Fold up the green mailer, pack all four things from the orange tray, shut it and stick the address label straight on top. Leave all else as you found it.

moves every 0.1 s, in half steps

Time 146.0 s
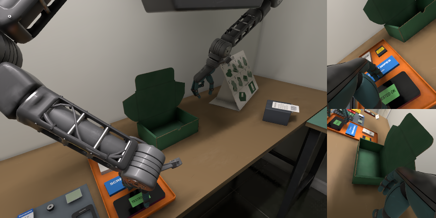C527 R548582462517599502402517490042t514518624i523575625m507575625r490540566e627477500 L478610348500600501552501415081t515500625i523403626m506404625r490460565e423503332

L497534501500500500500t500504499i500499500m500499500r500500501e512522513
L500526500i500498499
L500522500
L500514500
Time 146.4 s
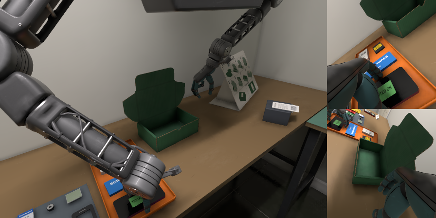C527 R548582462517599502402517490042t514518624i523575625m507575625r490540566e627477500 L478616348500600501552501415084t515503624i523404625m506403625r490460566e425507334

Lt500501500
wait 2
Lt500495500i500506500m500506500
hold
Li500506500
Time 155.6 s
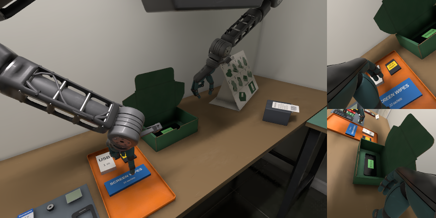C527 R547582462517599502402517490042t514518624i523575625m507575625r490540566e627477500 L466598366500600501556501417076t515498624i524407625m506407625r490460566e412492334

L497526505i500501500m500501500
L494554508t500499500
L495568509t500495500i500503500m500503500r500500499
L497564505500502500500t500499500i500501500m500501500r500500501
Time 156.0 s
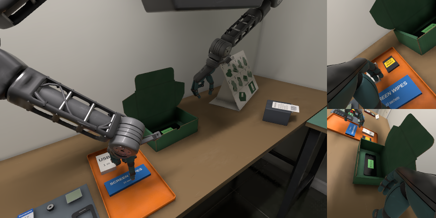C527 R548582462517599502402517490042t514518624i523575625m507575625r490540566e627477500 L466607368500600501556501417073t515497624i524409625m506409625r490460566e414497336

L499548502r500500501
L497534501
L498526499
L500522500
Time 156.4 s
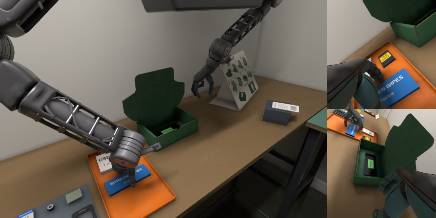C527 R547582462517599502402517490042t514518624i523575625m507575625r490540566e627477500 L465616368500600501555501416073t515497624i524409625m506409625r490460566e417502337

L500514500
hold
Lt500495500i500505500m500505501
hold
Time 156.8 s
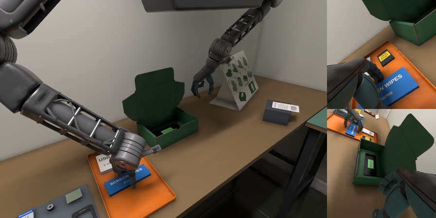C527 R547582462517599502402517490042t514518624i523575625m507575625r490540566e627477500 L465617368500600501555501417070t515496624i524412625m506410625r490460566e418503337

Li500505500
Lt500495500i500505500m500505500
Lt500494500i500505500
Li500505500m500500501
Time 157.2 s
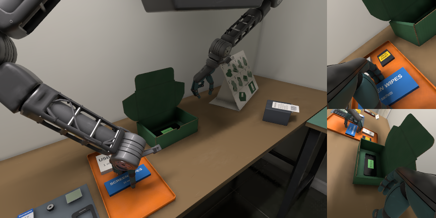C527 R547582462517599502402517490042t514518624i523575625m507575625r490540566e627477500 L465617368500600501555501416064t515494624i524417625m506413625r490460566e418503337

Lt500494500i500505500m500498500
Lt500494500i500505500
Lt500494500i500505500
Lt500499500
hold
Lt500496500i499501500m500502500r500500499
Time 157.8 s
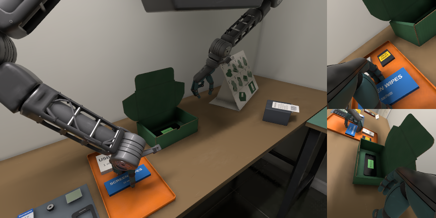C527 R547582462517599502402517490042t514518624i523575625m507575625r490540566e627477500 L465617368500600502555501417061t515492624i524420625m506411625r490460566e418502337

L503506499498500499500t500491500i499503500m500504500r500500498
Lt501486500i499505500m500506500r500500497
L500500500t501487499i500507499r500500497
L500492500t501487499i500508499m500504500r500500497
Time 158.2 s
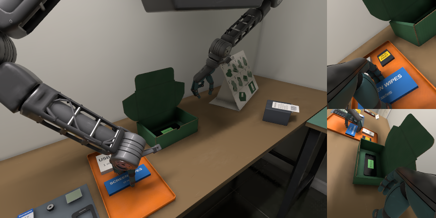C527 R547582462517599502402517490042t514518624i523575625m507575625r490540566e627477500 L465616368500600501555501417054t515487624i524419625m506417625r490460563e418502337

L500476500i499511499m500504500r500500497e487486500
L501454498i499512499m500504500r500500497e479474496
L501432507e475462492
L504414518t502488499r500499497e472452488
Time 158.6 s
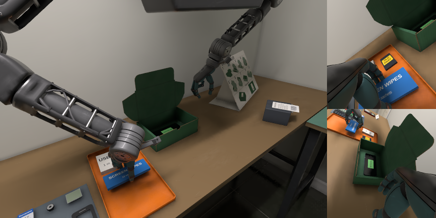C527 R547582462517599502402517490042t514518624i523575625m507575625r490540566e627477500 L466608368500600501555500417053t514487624i524420625m506418625r490460560e414497336

L511412539e477460493
L520422562e486480502
L530442582502498501500i499510499r500499498
L536460592
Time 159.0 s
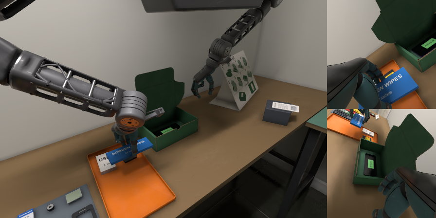C527 R547582462517599502402517490042t514518624i523575625m507575625r490540566e627477500 L469592380500600501556501417053t514487624i524420625m506418625r490459557e411493336

L539476596500498500500
L541486597r500499499
L544496599e529566544
L549502599501498498500e536570552
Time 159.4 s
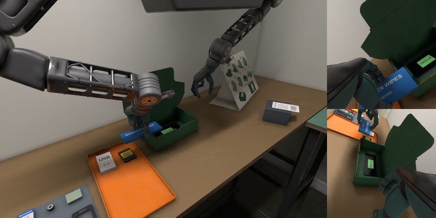C527 R547582462517599502402517490042t514518624i523575625m507575625r490540566e627477500 L478588400500600500556500417053t515487624i524420625m506418625r490457556e415504343

L550506597e544570554
L551508593e551568555
L555510591502498501500e555566559
L558514590e561560562
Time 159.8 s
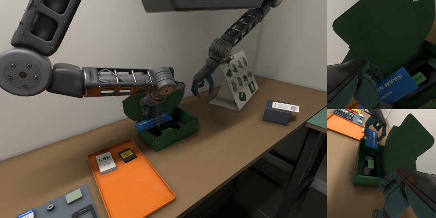C527 R547582462517599502402517490042t514518624i523575625m507575625r490540566e627477500 L487589417500600501557500418053t515487624i524420625m506418625r490457555e426519355

L562516585500498500500e564554564
L565518584e569548564
L552514565e555534550
L527506531
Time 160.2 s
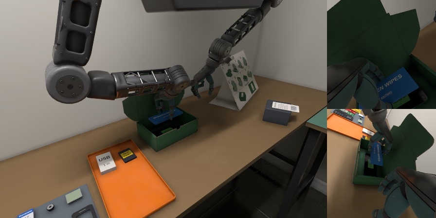C527 R548582462517598502402517490042t514518624i523575625m507575625r490540566e627477500 L502593437500600501558501419053t515487624i524420625m506418625r490457555e439529367

hold
Lt503487499i498510499
hold
L503518499
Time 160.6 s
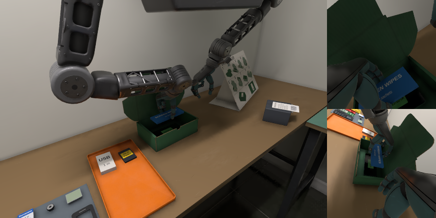C527 R547582462517599502402517490042t514518624i523575625m507575625r490540566e627477500 L502593437500600501558501419053t515487624i524420625m506419625r490457555e440529368

L503552495
L505578491
L505586491e521510506
L504570493e518508509
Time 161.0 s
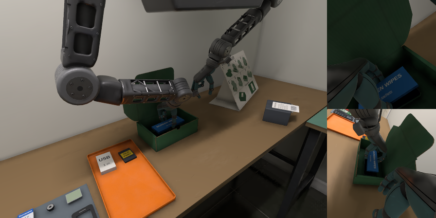C527 R547582462517599502402517490042t514518624i523575625m507575625r490540566e627477500 L503607436500600501558501419053t516487625i524420625m506419625r490457555e443530368

L501542498500498500500e512504508
L501522498t500487499
L500516500
L500510500t500494500i500505500m500501500
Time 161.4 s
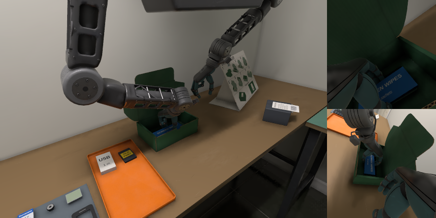C527 R548582462517599502402517490042t514518624i523575625m507575625r490540566e627477500 L503614436500600501559501419053t515487625i524420625m506419625r490457555e446531370

Lt501500500i500500501m500501500
Lt501502500i500498500m500498500
L498504499t501504500i500495500m500495500
Lt500506500i500492499m500493500r500501503
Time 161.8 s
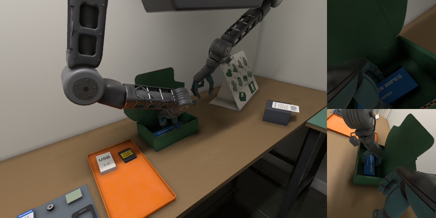C527 R547582462517599502402517490042t514518624i523575625m507575625r490540566e627477500 L503614436500600501559501419057t515490625i524419626m506418625r490457555e446531370

Li500491499m500493500r500501505
L497502501t500503500i500492500m500494501r500501506
Li500497500m500494501r500501506
L497494501t500501500m500492501r500501505
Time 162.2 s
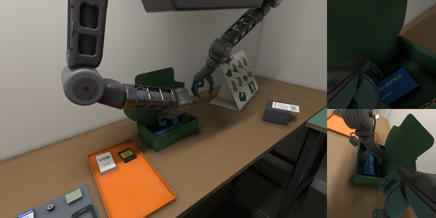C527 R548582462517599502402517490042t514518624i523575625m507575625r490540566e627477500 L503614436500600501559501419069t516495625i524409625m506413625r490459562e446531370

L497480501i500501500m501492500
L500458500m500499500
L500440500m500503500r500500501
L498436499m500504500e479492494
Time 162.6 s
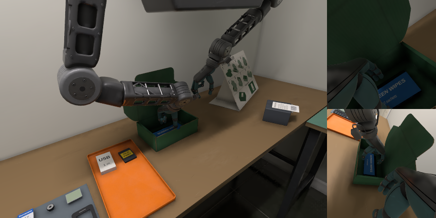C527 R547582462517599502402517490042t514518624i523575625m507575625r490540566e627477500 L503608436500600501559501419073t515496625i524410625m506407625r490459565e444530368

L496444496
L491452491
L487458482500502500500
L480464478500510500500
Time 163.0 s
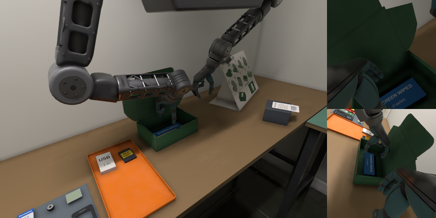C527 R548582462517599502402517490042t514518624i523575625m507575625r490540566e627477500 L501596434500600501559501419071t515496625i524410625m506410625r490459566e439528366

L473470473500524500500
L468478470500536500500
L467484468500540500500e425452484
L468488466500540500500e427448485
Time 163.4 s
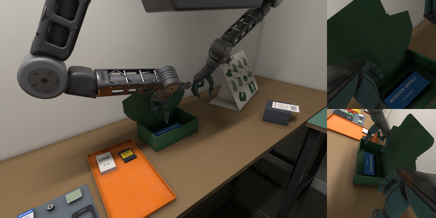C527 R547582462517599501402517490042t514518624i523575625m507575625r490540566e627477500 L495591427500600501539501408071t515496625i524410625m506410625r490459566e426521361

L466490465500540500500
L464494464500540500500
L463498466501538498500
L465500467499538497500
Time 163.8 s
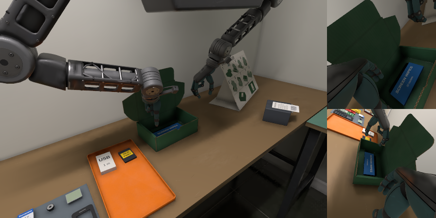C527 R547582462517599501402517490042t514518624i523575625m507575625r490540566e627477500 L489589421500600501515501401071t515496625i524410625m506410625r490459566e413509357

L465502467498540499500
L465504467500540500500
L463506468500538500500
L463506468500538500500t500498500i500502500m500502500
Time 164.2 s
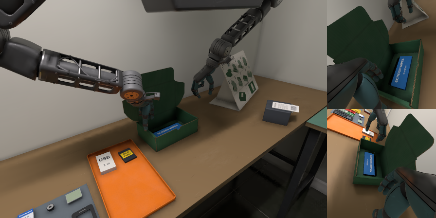C527 R547582462517599502402517490042t514518624i523575625m507575625r490540566e627477500 L482590414500600501486501401071t515496625i524410625m506410625r490459566e405496352

L463508468501540498500t500493500i500504500m500504500r500500498
L464510469501540498500t499500500i500501500m500501500r500501500
L463512468500538500500t500502500i500499500m500499500r500500501e479456496
L463512470500538500500i500498500
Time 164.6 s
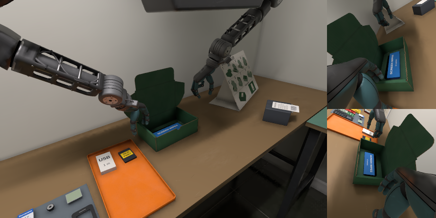C527 R547582462517599501402517490042t514518624i523575625m507575625r490540566e627477500 L473592406501600501455501411067t515494625i524412625m506412625r490460566e400486349

L463514472498540499500
L465514471498540499500
L464516473500538500500
L464518473500538500500
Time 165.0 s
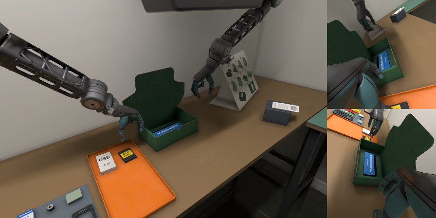C527 R547582462517599502402517490042t514518624i523575625m507575625r490540566e627477500 L465595400501600500432501427069t515495625i524411625m506411625r490460566e397480350

L463520475500540500500
L471516481500530500500
L485508490498516499500
L498504495498504499500
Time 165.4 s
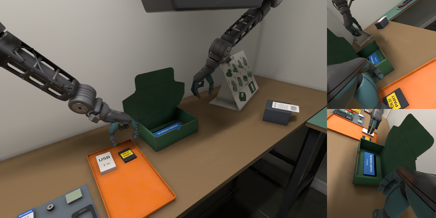C527 R547582462517599502402517490042t514518624i523575625m507575625r490540566e627477500 L460598396501600500418501443069t515495625i524411625m506411625r490460566e394477356

hold
hold
hold
Lt500501500i500499500m500501500
Lt500504500i498495501m499511498
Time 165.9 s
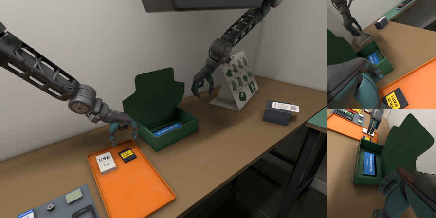C527 R547582462517599502402517490042t514518624i523575625m507575625r490540566e627477500 L460598396501600500418501443070t515496625i524411625m506411625r490460566e394477356

Lt500510500i495489500m498534482
Lt500512499i494490499m499540463
Lt500510499i494490498m501530459
Lt500507498m501511473
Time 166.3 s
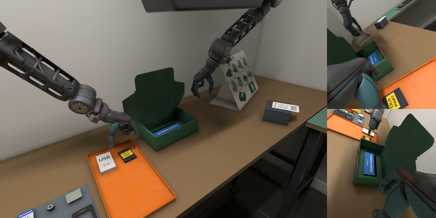C527 R547582462517599502402517490042t514518624i523575625m507575625r490540566e627477500 L460598396501600500418501443068t515508624i517397625m505454589r490460566e394477356

Lt500504499
Lm501501494
Lm500500496
L500504500t500498501i500502501m500500497
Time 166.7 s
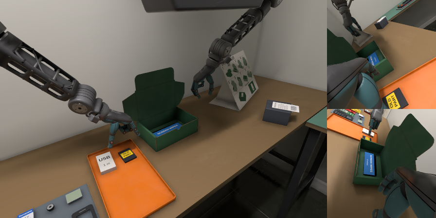C527 R547582462517599502402517490042t514518624i523575625m507575625r490540566e627477500 L460598396501600500418501443071t515512623i515395624m506457576r490460566e394477356

L499510502
L501516503t500497501i500503501
L501518503t500489503i500511503m500500498r500500498
L501520503t500496501i500504501m500500499r500500499
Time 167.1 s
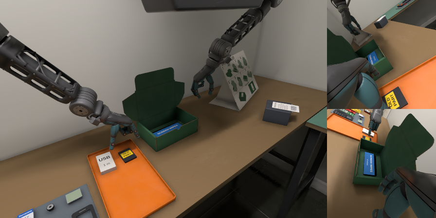C527 R547582462517599502402517490042t514518624i523575625m507575625r490540566e627477500 L460601397501600500418501443067t515509624i515398625m506457574r490459566e395479356

L499518502t500492502i500508502m500500498r500500499
L498518504t500500499i500499499m500500501r500500501
L499518502
L502520501t500501498
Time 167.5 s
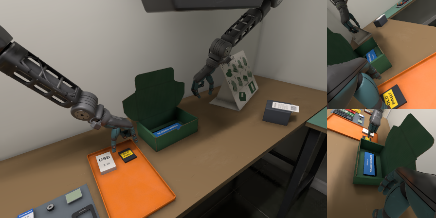C527 R547582462517599502402517490042t514518624i523575625m507575625r490540566e627477500 L459605397501600500418501443055t515502625i516407627m506457574r490460566e396483357

L499520502t500498499
L499518502500498500500t500496500i500502498
L499518502i500496499
L502518501t500492501i500501500m500500499r500500499
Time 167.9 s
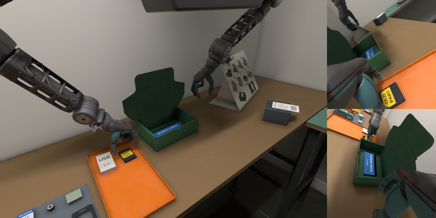C527 R547582462517599502402517490042t514518624i523575625m507575625r490540566e627477500 L460609398501600500418501442052t515499624i516407627m506457574r490459566e398486356

L499518502t500497499i500500499m501500500r500501500
L500518500t500497496i500507494m500500501
L498520499t499497493i499506493m500500501r500500501
L500520500t500494496i500501500m500500499r500499500
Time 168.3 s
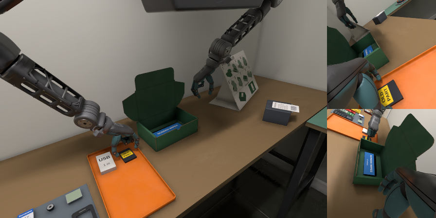C527 R547582462517599502402517490042t514518624i523575625m507575625r490540566e627477500 L460612398501600500418501442045t516494622i516412623m506457575r490460566e399489356

L500522500t500490496i500506504m500500497r500499498
L503524499t500501499i500502497m499500500r500500499
L500526500t500499499i500505498m500500501
L500522500t500503497i500497495r500500501
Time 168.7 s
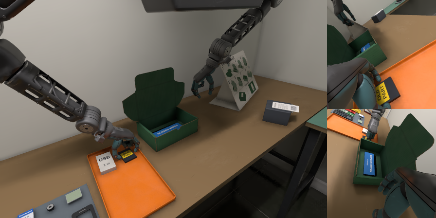C527 R547582462517599502402517490042t514518624i523575625m507575625r490540566e627477500 L460618398501600500418501442037t515489618i515417621m506457574r490460565e402493356

L498520499t500498492i500501492r500500501
L496526498t500498492
L496526498t500496493i500504493
L498520499t501495495i501505494
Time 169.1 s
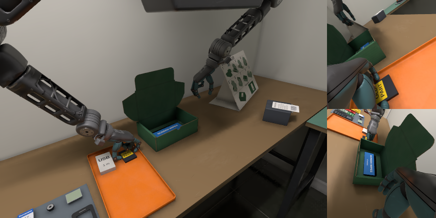C527 R547582462517599502402517490042t514518624i523575625m507575625r490540566e627477500 L460620398503600501418503442034t515486609i515418611m506457574r490460566e403496355

L498518499t501495497i501506496
Lt501496499i501507499
L496514498t500498500i501504500
L496510498t500496500i501506500m500500498r500500498
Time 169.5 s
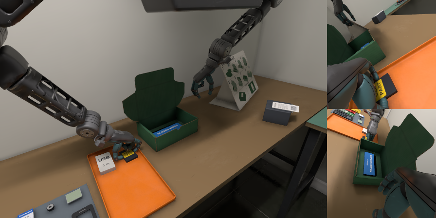C527 R547582462517599502402517490042t514518624i523575625m507575625r490540566e627477500 L460621398504600501418504443029t516483607i516420607m506457574r490460566e404496355

L496500498t500496499m500500497r500500497
L496484498m500500497
L498460499m500500498r500500498
L500442500t500495499i500506499m500500498r500499498
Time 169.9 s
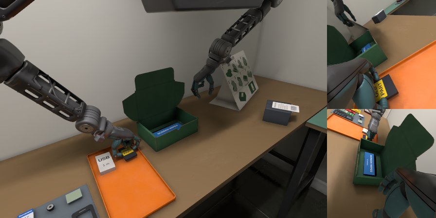C527 R548582462517599502402517490042t514518624i523575625m507575625r490540566e627477500 L460615398501600500418501442028t516482607i516421608m506456570r490460563e401493356

L502438501m500500498r500499498
L504440502500494500500t500494499i501507498m500500498r500499498
L508442506500486500500
L514444507498476499500t500493498i501509497m500500498r500500498
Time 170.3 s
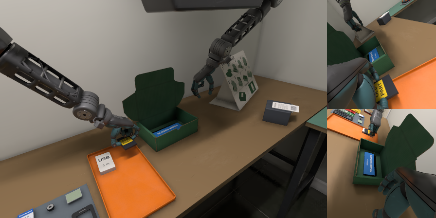C527 R547582462517599502402517490042t514518624i523575625m507575625r490540566e627477500 L461603398501600500423501437028t516482607i516421608m506456568r490458560e397483354

L519446512500468500500
L524450514500464500500t500491498i501510497m500499498e511486456
L530456520500462500500e510496471
L536462531502462501500t500490498i501511497m500499498r500499498
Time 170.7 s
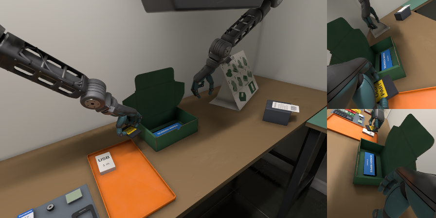C527 R547582462517599501402517490042t514518624i523575625m507575625r490540566e627477500 L465594401501600500439501421029t516482607i516421608m506456566r490459559e399480346

L541472530500462500500t501489497i502512496m500500498
L545480532500462500500
L546486537500460500500
L548492538500460500500t500488497i502512496m500500499r500499499
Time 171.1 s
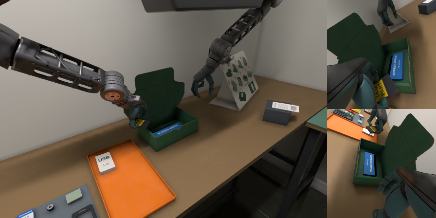C527 R547582462517599502402517490042t514518624i523575625m507575625r490540566e627477500 L474589408501600500464500407029t517482607i516422608m506456564r490458557e402487346

L549496536500462500500
L546500537501462503500
L546502537501462503500e538570526
L546504537500462500500e544570529
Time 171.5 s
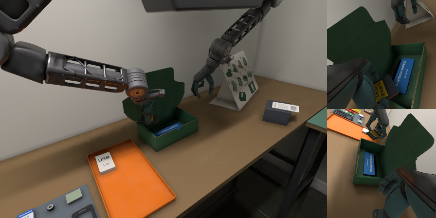C527 R548582462517599502402517490042t514518624i523575625m507575625r490540566e627477500 L485588417501600501495501400029t517482607i516422608m506455564r490457556e409501351

L545504539500462500500
L545506539500462500500
L545506539500462500500
L543506540499462502500
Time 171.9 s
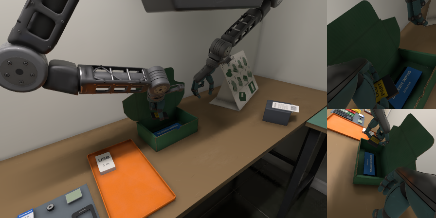C527 R547582462517599502402517490042t514518624i523575625m507575625r490540566e627477500 L495590425501600501523500403029t517482607i516422608m506455564r490457556e421515356

L543506540499462502500
L545508540500462500500e579554531
L545508540502462501500e580550532
L544508542502464501500e581542530
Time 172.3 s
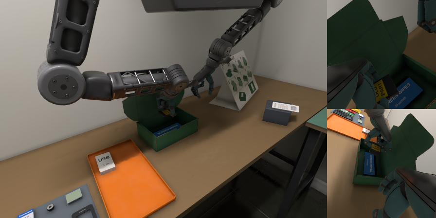C527 R547582462517599502402517490042t514518624i523575625m507575625r490540566e627477500 L504591434500600501549501413029t517482607i516422608m506455564r490457556e437527361

L543508540500470500500e577534530
L543508540500480500500
L542508541
L533506532
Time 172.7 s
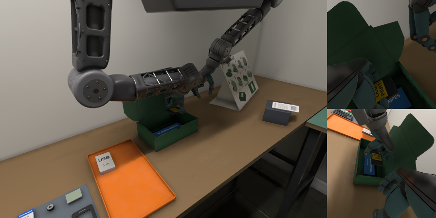C527 R548582462517599502402517490042t514518624i523575625m507575625r490540566e627477500 L512593441500600501559501419029t517482607i516422608m506455564r490457556e451533368

L516502517
hold
hold
hold
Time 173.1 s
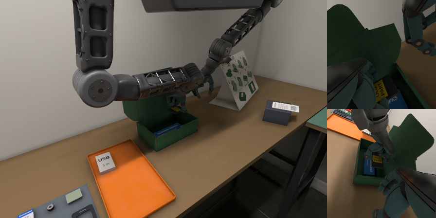C527 R547582462517599502402517490042t514518624i523575625m507575625r490540566e627477500 L514593443500600501559501419029t517482607i516422608m506455564r490457556e454533369

L500526500
L500552500
L499566497e508502511
L498564499
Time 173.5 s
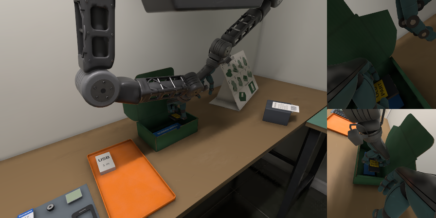C527 R548582462517599502402517490042t514518624i523575625m507575625r490540566e627477500 L514603443500600501559501419029t517482607i516422608m506455563r490457556e455534370

L498562499
L501560498
L503544499
L500526500
